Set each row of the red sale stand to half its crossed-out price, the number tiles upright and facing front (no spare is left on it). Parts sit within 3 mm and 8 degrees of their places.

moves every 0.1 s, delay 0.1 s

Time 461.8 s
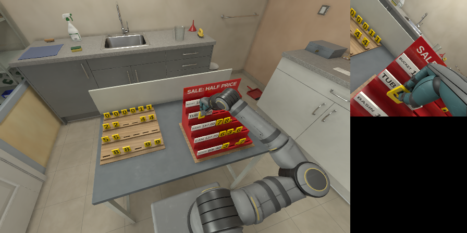C546 R537619377497599511471489595002t513528605i518543606m504544605e592602288 E483546

R568499513e503512492
R567502513499500499500e502510495
R566506513e501509498
R561511512e500509502
R554515511
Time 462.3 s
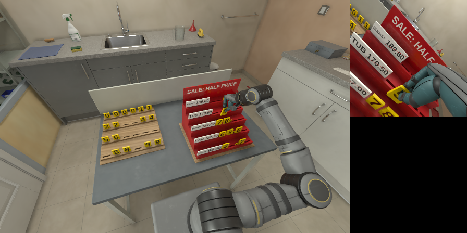C546 R567619382497599510471490595002t513528605i518543606m504544605e594607284 E483546

R542521508
R530525505
R517524503
R507518501
R501511501
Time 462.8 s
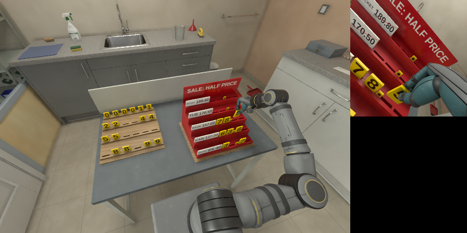C546 R584626386497599510471490595002t513529605i518543606m504544605e594611284 E483546

hold
hold
hold
R499499500499500500500
hold
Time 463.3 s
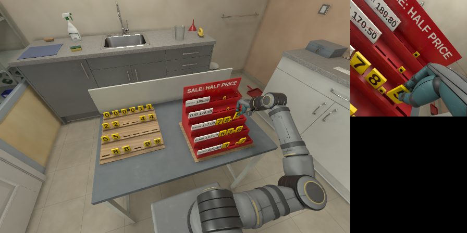C546 R585629386497599510471490595002t513529605i518543606m504544605e594612284 E483546

R499502501498502499500
R498507504496506497500
R498511505496507497500
R498512504497505498500
R499511501
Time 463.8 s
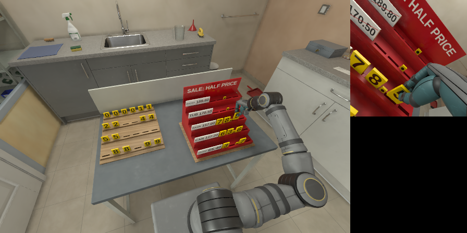C546 R585632387500600505477495597002t513529605i518543606m504544605e594610285 E483546

R499512500
R499510500
hold
hold
hold
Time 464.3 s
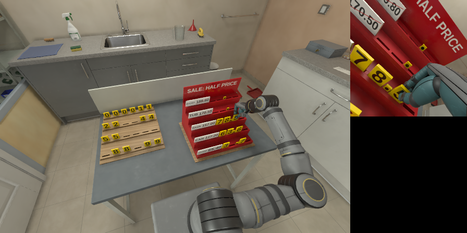C546 R584636387501600505478495597002t513529605i518543606m504545605e594611284 E483546

hold
hold
hold
R499500500
hold
